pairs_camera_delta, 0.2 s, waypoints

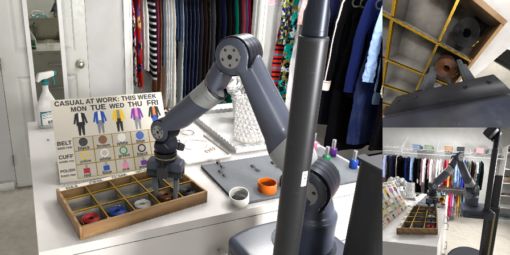R -81 213 1274, -2 94 34, 97 9 -21, 53. Base. Camera 1592, 3 -94 -34

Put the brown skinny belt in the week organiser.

position x=+1 y=+8 z=+3 grip=-10 | base forward=+0 left=+0 turn_left=+0.0
